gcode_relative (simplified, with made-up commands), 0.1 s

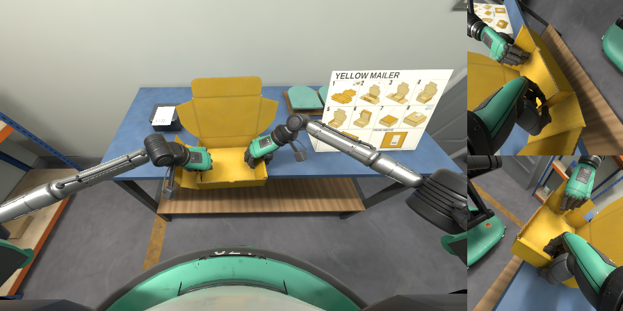R 434 -98 24, 1 -3 -100, -7 100 -3, 22, tips 15 28 124, 20 64 125, 4 64 125, -12 67 121, -27 62 109. L 407 122 40, 31 25 -92, -19 96 20, 0, tips 17 -37 106, 19 -52 107, 7 -45 63, -10 -42 56, -22 -42 51. Base. Head -1 52. Camera 98 -1 564, 58 -1 -82, -1 -100 0

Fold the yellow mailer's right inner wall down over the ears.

T1 G91 G1 X0.0 Y-2.0 Z2.3 A2.3 B0.2 C0.3 S5.6
T1 M100 (thumb) 0.0 1.2 -0.5
T1 M100 (index) 0.4 -1.6 -0.3
T1 M100 (middle) 0.4 -1.3 0.1
T1 M100 (ring) 0.0 -1.7 0.0
T2 G91 G1 X0.0 Y0.0 Z0.0 A0.0 B0.0 C0.0 S0.1
